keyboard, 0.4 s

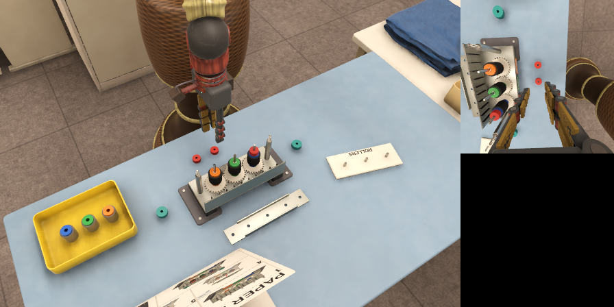R -41 716 565, 1 100 0, -51 0 86, 35. Base. Camera 817, 0 82 57, 100 0 0

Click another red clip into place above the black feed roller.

> a3 f42 w1
